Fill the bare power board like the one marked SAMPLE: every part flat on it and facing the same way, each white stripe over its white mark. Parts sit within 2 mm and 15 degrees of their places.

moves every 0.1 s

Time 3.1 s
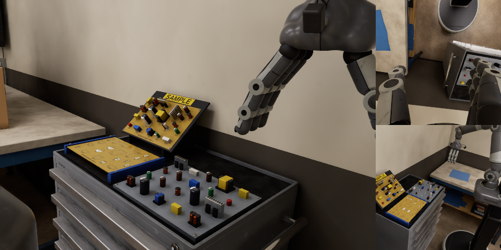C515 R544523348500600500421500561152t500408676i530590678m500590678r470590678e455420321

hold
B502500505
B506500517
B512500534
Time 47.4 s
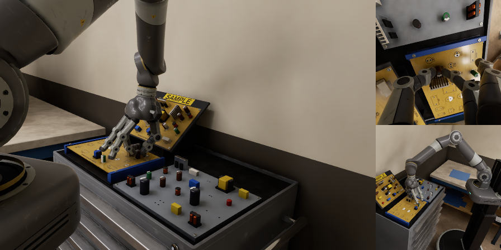C515 R465580473489599494414487450010t500483675i530594677m500517677r470604673e477455396

R500501500
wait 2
Rt500504499m500493498r500502499
Rt500500499m500499500r500501500
Rt500498500m500501500
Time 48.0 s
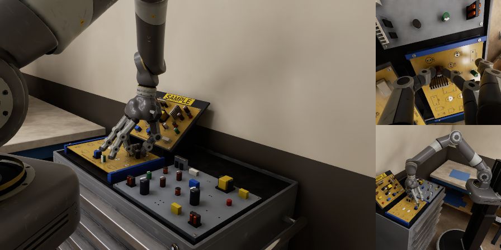C515 R465580473489599494414488450012t500482675i530594677m500518678r470605672e477455395

Rt500497500m500503500
Rt500496500m500504500
Rt500495500i500502499r500502499
R500500500i500510495m500502500r500507495
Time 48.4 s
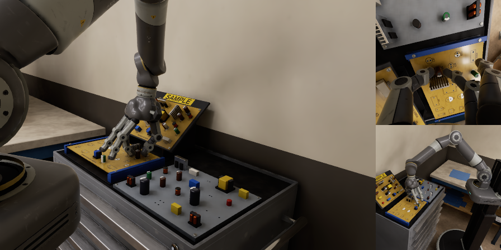C515 R465580473489599494414488450020t500478675i530595676m500521678r470605672e477455396

Rt500497500i500517491r500512491
R500497500i500519489m500501500r500510493
R500492500i500516489r500512491
R504487499500499500500i500511491r500510492
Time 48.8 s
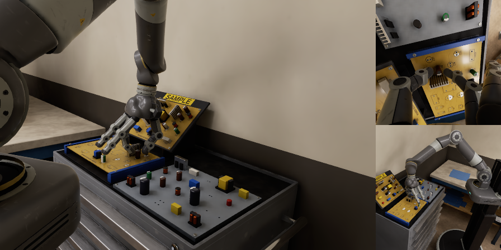C515 R465578473489599494414488450023t500476675i530616664m500522678r470618663e476454395

R511485498500497499500t500499500i500509492r500507494
R523487498501495499500i500507494r500504496
R536493497501492499500r500502498
R546498495501490498500r500502498
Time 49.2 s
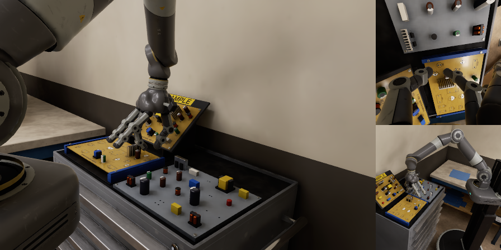C515 R477573471491599495419490442024t500475675i530624657m500523678r470621660e479452391

R551500494501489498500r500504496
R548501494501489498500
R540502496501491498500
R528504497500494499500r500504496
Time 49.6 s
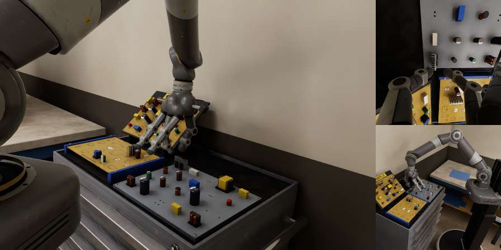C515 R497574468494600495429493430024t500475675i530624657m500523678r470622660e487454388

R515506498
R506506500500499499500r500505496
hold
Rr500503497
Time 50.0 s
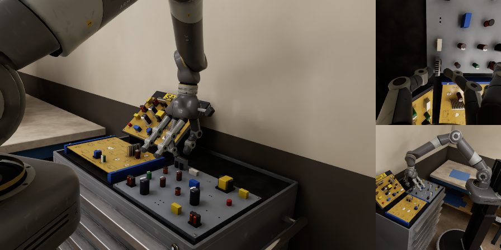C515 R499576468495600495430493429024t500475675i530624657m500523678r470625657e488456388

hold
hold
R500503500t500501500m500498500r500499501
R500506500t500505499i500496503m500492498r500496504
R500509500501501500500t500501500i500500501m500497499r500499501
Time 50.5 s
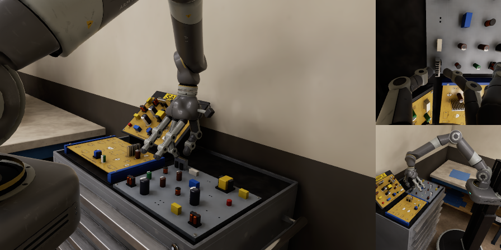C515 R499577468495600495430493429021t500476675i530624658m500520678r470624657e488457388

R500510499t500506498i500496503m500492497r500496503
R500509499t500499501i500503498m500503502r500501499
R500507500t500499501m500504502r500504496
Rm500505502r500505496
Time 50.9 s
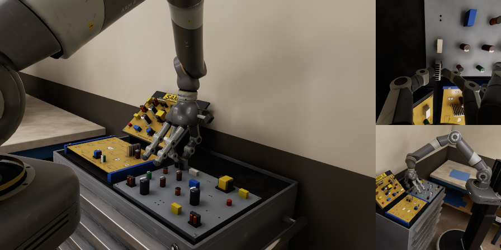C515 R499581468495600495429493430018t500478675i530625657m500519678r470621661e489458389

Rr500505496
hold
R500500500r500502498
Rt500504500m500495500
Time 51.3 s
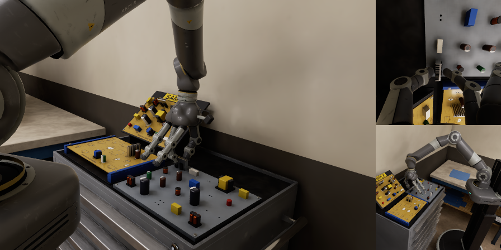C515 R499581468495600496429493430021t500477676i530625657m500521678r470623658e489458389

Rt500505500
Rt500505500m500495500
Rt500505500m500495500r500502498
Rt500505500m500495500
Rt500501499m500498499
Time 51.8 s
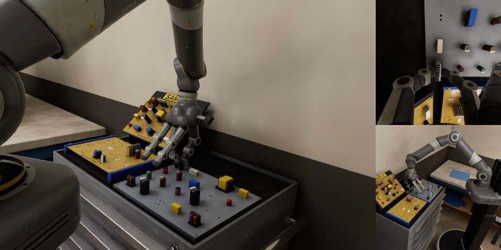C515 R499581468495600496429494430010t500482676i530625657m500515679r470622659e489458389

Rt500505498i500498502m500492496r500501499
Rt500509496i500494505m500485493r500497502
R500499500t500512495i500491508m500481492r500493505
R500493500i500492507r500492506
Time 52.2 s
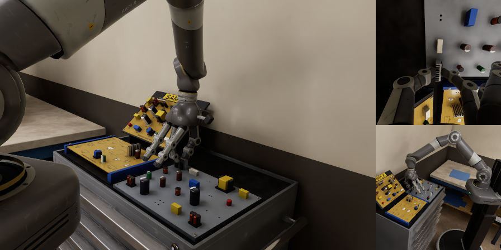C515 R499581468495600495429493430008t500483676i530620661m500514678r470616665e489458389

R499487501t500512495i500492506r500495504
R493479504i500492506r500498501
R486474508i500494504
R475473515i500498501r500499500
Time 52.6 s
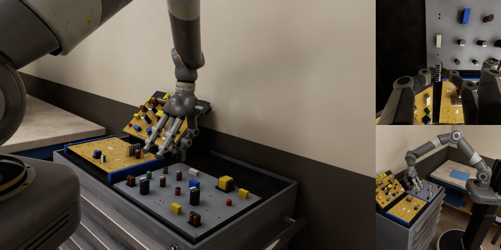C515 R496573470495600496429494430007t500483675i530608670m500514678r470608670e486455388

R465478521r500495503
R457486527r500493504
R452494530
R450499531i500504497r500495502
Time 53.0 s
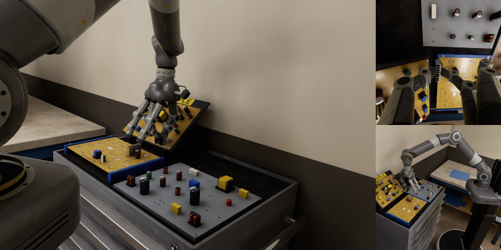C515 R479566481495600495429493430007t500483675i530603673m500514678r470603673e478455395

R450500531r500496502
R451501530r500496502
R453503529r500495502
R462509524
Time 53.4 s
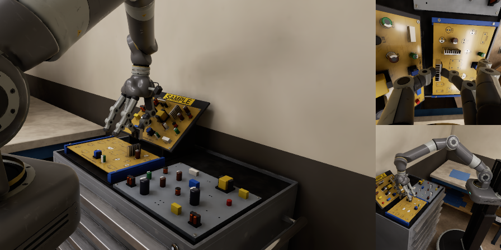C515 R458567496495600495429493430007t500483675i530602674m500514678r470598675e467463407

R472515518
R483517510501500500500
R492514505
R498507501
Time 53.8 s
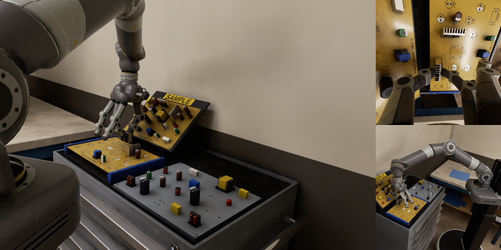C515 R449573501496600495429493430007t500483675i530601674m500514678r470595676e462470412

hold
R500499500
hold
hold
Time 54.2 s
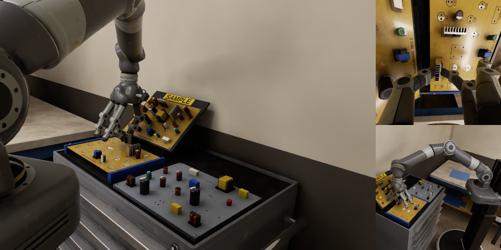C515 R449574502496600496429494430007t500483675i530601674m500514678r470595676e462470412

R500502499501500499500
R500503499
R500503500
R500504501
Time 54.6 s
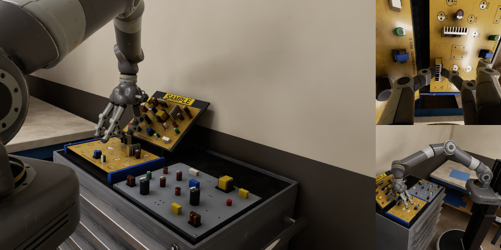C515 R449575501497600497429495430007t500483675i530601674m500514678r470595676e462470412

R500505500
R500505499
R500504500
R501504500
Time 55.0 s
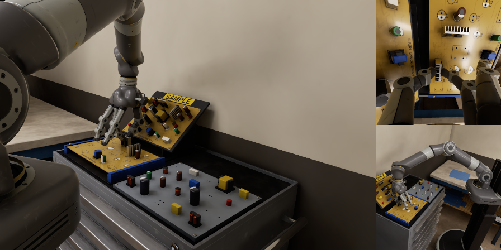C515 R449577501496600496429495430007t500483675i530601674m500514678r470595676e462471413

hold
hold
Rt500509497i500505497m500486495
Rt500503499i500502499m500495498
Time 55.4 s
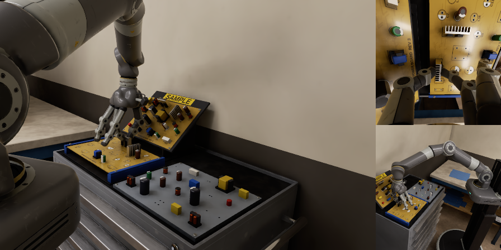C515 R449577501496600497429495430007t500483675i530602674m500514678r470595676e462471413

Rt500499500i500501500m500501500
R500502500t500498500i500499500m500502500
Rt500497500m500503500
Rt500496500m500504500
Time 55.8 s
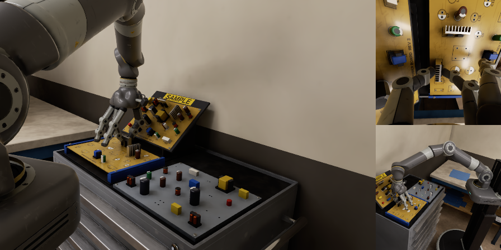C515 R449578501496600496429495430013t500480676i530601674m500517678r470595676e462472413

Rt500496500i500505497m500505500r500505497
Rt500498500
R500499500t500499500i500512493m500502500r500514493
Ri500515490r500515492
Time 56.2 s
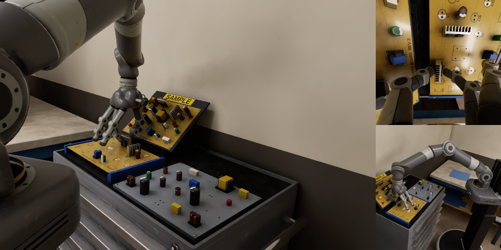C515 R449578501496600496429495430020t500478676i530609669m500521678r470605671e462472413

R500498500t500499500i500513490r500519488
R500494500i500510492r500515489
R501488499500501500500i500507494r500511491
R505484494500505500500i500506495r500506495
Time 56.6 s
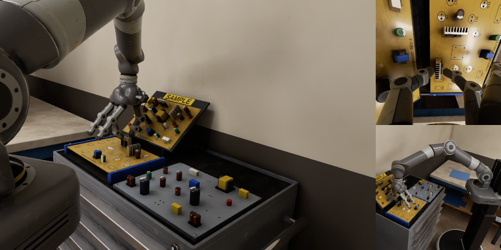C515 R450574501496600497428495431020t500477676i530622659m500521678r470622659e462470412

R511484488500511500500r500503497
R521488480500519500500r500502498
R529495472500527500500r500501499
R536499465500533499500
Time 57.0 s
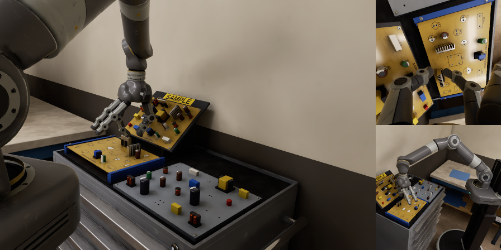C515 R459570491496600499409496459020t500477676i530625657m500521678r470624657e466460404

R539499462500537499500
R539499460500538500500
R539499460500538500500
R540500461499538500500
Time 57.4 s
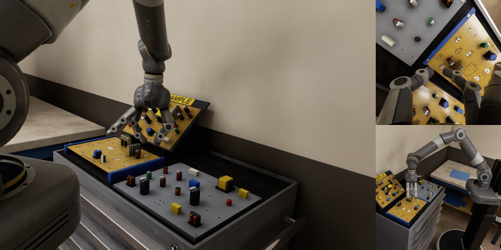C515 R476570473497600501401497516020t500477676i530625657m500521678r470625657e470447391

R539500461499538500500
R539500461499538499500
R539499461499538499500
R539499461499538500500
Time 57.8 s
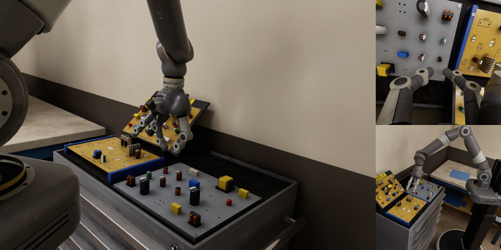C515 R493570455498600502427497569020t500477676i530625657m500521678r470625657e471439381

R540500461499538500500
R539500461499538500500
R539500461499538500500
R539500461499538499500
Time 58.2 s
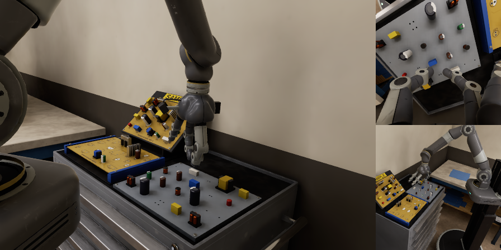C515 R510570437500600502478498598020t500477676i530625657m500521678r470625657e472435374

R539500461498537500500
R538503461498537500500
R537508464499535500500
R531516470499529500500
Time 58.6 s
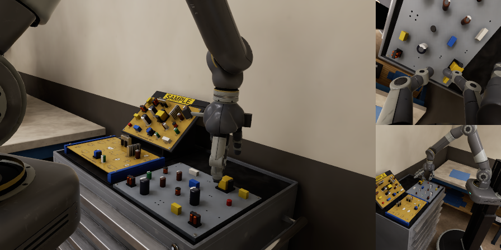C515 R525572420500600501533499594020t500477676i530625657m500521678r470625657e474434370

R524521476499523500500
R514520486499514499500
R506515493500506499500
R501508498
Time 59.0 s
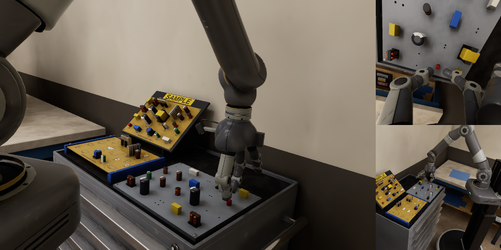C515 R530580414500600500550500587020t500477676i530625657m500521678r470625657e479438372

hold
hold
R500503500t500501500m500499500
R500506500m500500501
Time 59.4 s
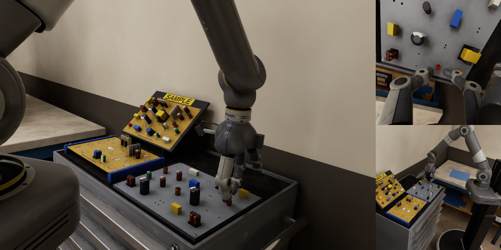C515 R530581414500600500550500587020t500477676i530625657m500520678r470625657e479438372

R500509500
R500511500
R500509500
R500506500m500500499
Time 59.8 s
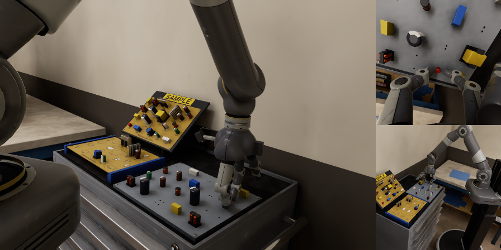C515 R531585414500600500550500587020t500478676i530625657m500521679r470625657e481440374

R500504500
hold
Rt500499500
hold
Rt500504500m500497500
Rm500496500
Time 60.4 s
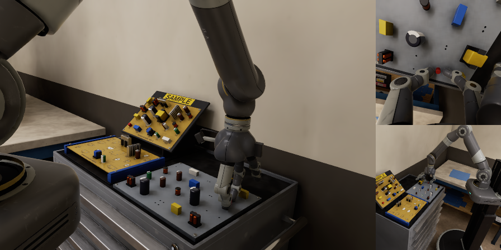C515 R531586414500600500550500587019t500478676i530625657m500520678r470625657e482441375

hold
R500501501500500500500t500504500m500496500
Rt500504500m500496500
Rt500504500m500496500
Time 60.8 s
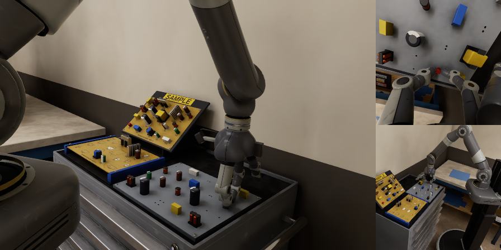C515 R530586414500600500550500587011t500482676i530625657m500516678r470625657e482441375

R500501500t500501500m500499500
Rt500504498i500498502m500494497r500497503
Rt500507497i500494505m500489495r500493506
Rt500508497i500492507m500487495r500493506
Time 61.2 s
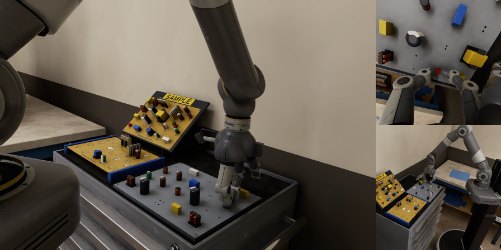C515 R531586414500600500550500587008t500483675i530621660m500515677r470621660e482441375

R500500500t500508497i500492506r500492506
R500494500i500492506r500492506
R499487500i500492506r500492506
R498479501i500492505r500492505
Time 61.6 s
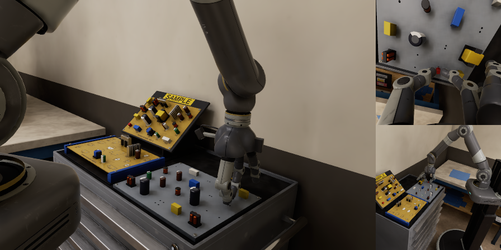C515 R530582414500600500550500587008t500483675i530612667m500514678r470611667e480439373

R495474503i500492505r500492505
R487474508i500493504r500492505
R476478514i500493504r500492505
R465486521i500493504r500492504
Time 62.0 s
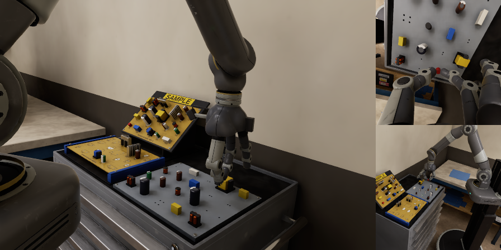C515 R523572419500600500550500587008t500483675i530603673m500514678r470602673e473434370

R457494526
R452498529
R450500530i500498501r500496501
R449500530
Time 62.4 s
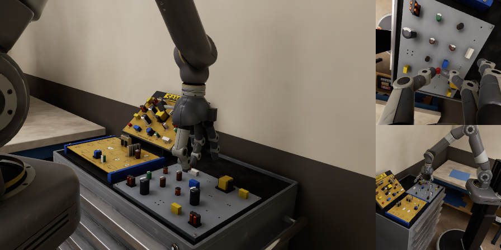C515 R502571433500600500550500587008t500483675i530599675m500514678r470595676e463432374

R449500530
R450500530501500500500
R450500530
R450500530
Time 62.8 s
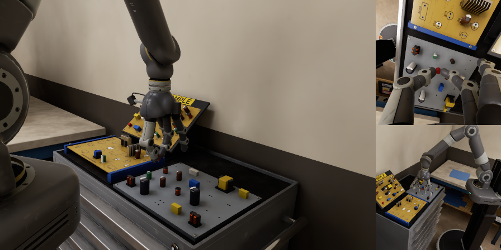C515 R480571447501600500550499587008t500483675i530598675m500514678r470594676e454433380

R450500530
R450500530
R450500530
R450500529501500500500
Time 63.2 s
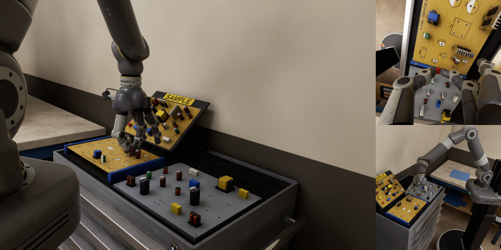C515 R459571461501600500550499587008t500483675i530598675m500514678r470594676e446436387

R450500530
R449500530
R450500530
R450499530
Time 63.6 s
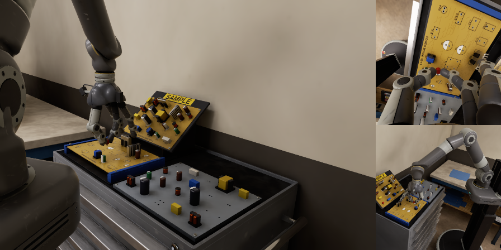C515 R437571475501600501550499587008t500483675i530598675m500514678r470594676e436442394

R450500529501499500500
R451501529
R454503528
R462509523
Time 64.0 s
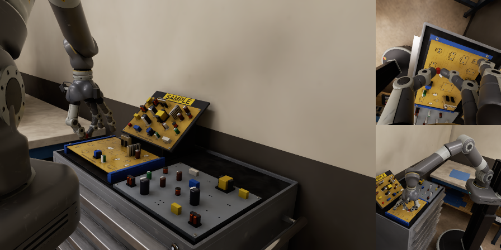C515 R416572489501600501549499587008t500483675i530598675m500514678r470594676e426451403

R471515517502500501500
R483516510
R493513504
R499507501
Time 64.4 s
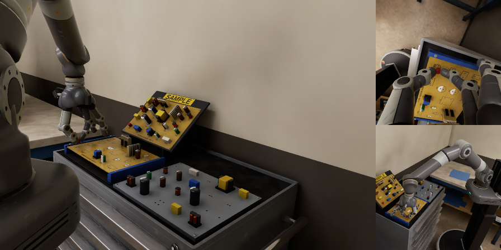C515 R410578493501600502549498587008t500483675i530598675m500514678r470594676e422458407

R500502500500500500500
hold
hold
hold
R501501500
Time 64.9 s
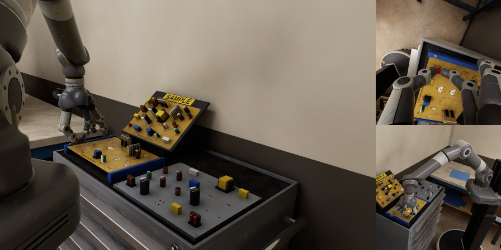C515 R410578493501600502549498587008t500483675i530598675m500514678r470594676e422458408

R500502500501501499500
R500504500
R500504499
R501505499
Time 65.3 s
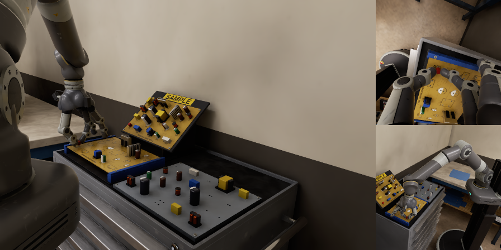C515 R410580493502600503550497586008t500483675i530598675m500514678r470594676e421459408

R500505500
R500505500
R500504500
R500500500
